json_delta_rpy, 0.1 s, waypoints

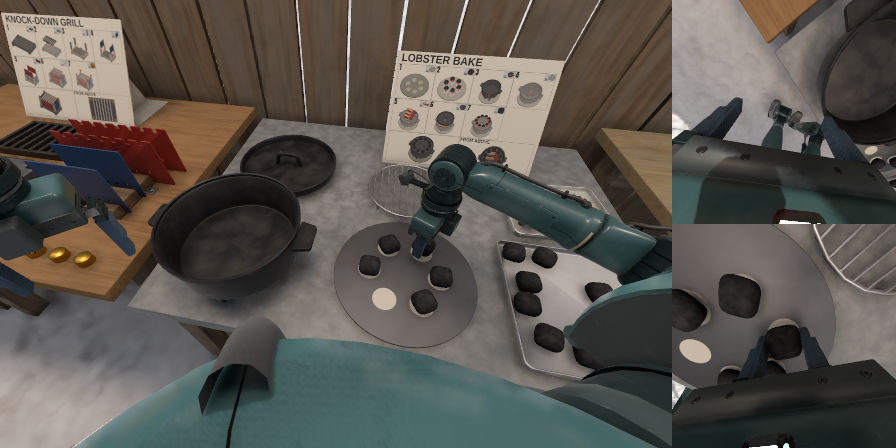R 417 -297 33, -1 0 -100, 57 -82 0, 43. L 391 267 208, 1 0 -100, 29 -96 1, 110. Base. Camera 105 -19 527, 64 -16 -75, -25 -97 0

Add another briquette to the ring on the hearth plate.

{"right": {"position": {"x": 0.0, "y": 0.0, "z": -8.0}, "rotation": {"roll": 0.0, "pitch": -0.1, "yaw": 0.0}, "grip": 0.30}, "left": {"position": {"x": 0.3, "y": -0.3, "z": 0.0}}, "base": {"forward": -0.3, "left": -0.2, "turn_left": 0.0}}
